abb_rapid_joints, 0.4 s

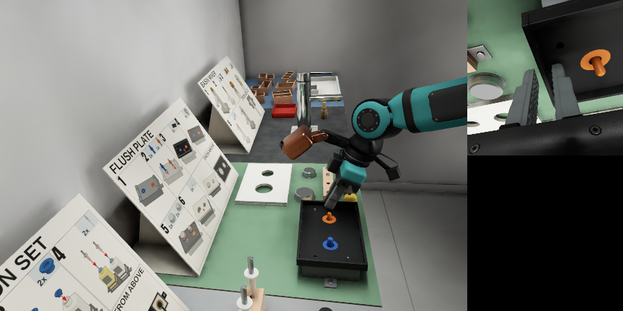R joints 51 -2 114 17 48 -39, 496 -457 65, 38 -13 -91, 35 94 1, 16. Camera 772 187 552, -8 -89 -45, -98 15 -10
MoveAbsJ [50.8,-2.0,114.1,16.7,48.3,-38.9], vmax, fine, tool0;
g_MoveTo 16.3;

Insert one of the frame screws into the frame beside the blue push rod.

MoveAbsJ [52.2,-1.2,109.8,13.7,53.2,-33.1], vmax, fine, tool0;
